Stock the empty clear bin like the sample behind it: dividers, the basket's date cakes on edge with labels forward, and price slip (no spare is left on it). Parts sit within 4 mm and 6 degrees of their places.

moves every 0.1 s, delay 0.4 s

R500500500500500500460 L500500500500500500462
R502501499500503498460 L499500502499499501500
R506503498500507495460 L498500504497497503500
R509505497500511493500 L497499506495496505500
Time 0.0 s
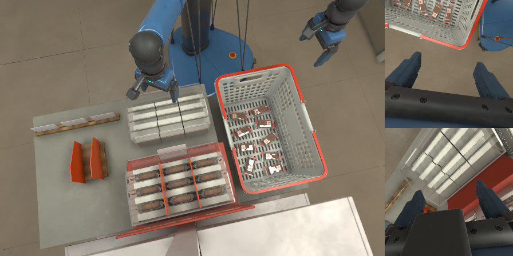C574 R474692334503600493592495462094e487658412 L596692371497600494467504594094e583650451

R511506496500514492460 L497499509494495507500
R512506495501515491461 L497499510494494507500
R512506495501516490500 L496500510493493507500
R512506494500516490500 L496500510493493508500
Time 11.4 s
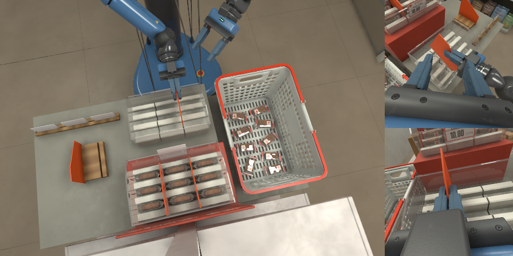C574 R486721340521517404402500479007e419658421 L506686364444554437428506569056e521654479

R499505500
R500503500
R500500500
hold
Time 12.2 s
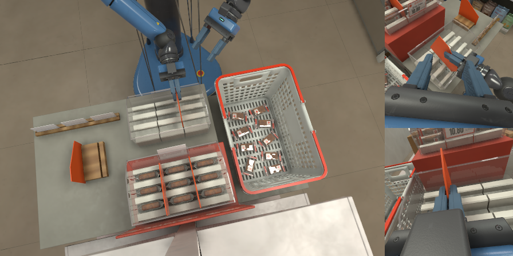C574 R486723340521517404402500479007e420659421 L506686364444554437428506569056e521654479

R499501500
R498500499
R499500499
R502501500
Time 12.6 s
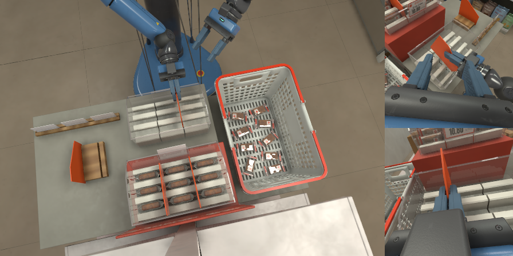C574 R485723340521517404402501479007e420659421 L506686364444554437428506569056e521654479

R503501501
R503501500
R501501499
R500501499
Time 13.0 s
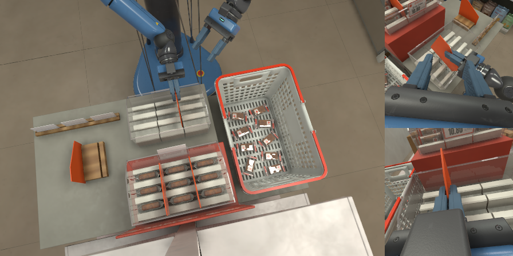C574 R485723340521518404402500479007e420658421 L506686364444554437428506569056e521654479

hold
hold
R500503498501500500500
R500505497503500500500
R500507496505500501500
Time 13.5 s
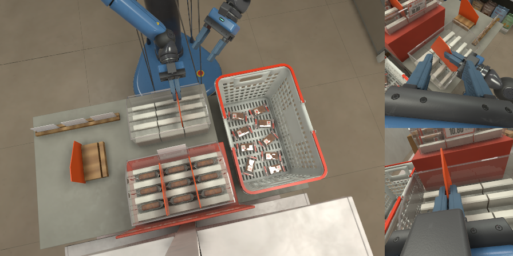C574 R486724340521517404402500479007e420659421 L506686364444554437428506569056e521654479

R500500499500500500500
hold
hold
hold
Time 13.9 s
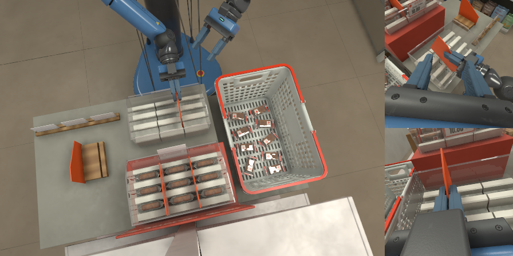C574 R486724340520521404402500479007e420658421 L506686365444554437428506569056e521654479

hold
hold
R501500499
R502500499
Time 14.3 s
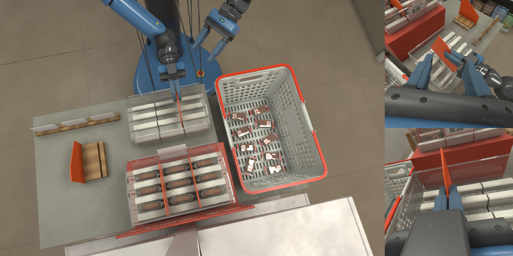C574 R486724340521520404402500479007e420659421 L506686364444554437428506569056e521654479

R503501500
hold
R500501499
R498502499
